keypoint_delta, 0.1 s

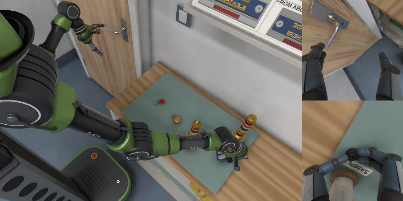R 342 959 310, 6 100 0, -100 6 6, 20, tips 0 -18 128, 12 18 131, -12 19 130. L -282 738 882, 37 76 54, -3 59 -81, 126, tips 0 75 145, 12 -74 147, -12 -74 147. Base. Camera 1775, -2 83 56, 100 2 0

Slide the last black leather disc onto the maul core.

R500486500486501501515499499t500509495i500492495m500493496 L500500500 B500500500
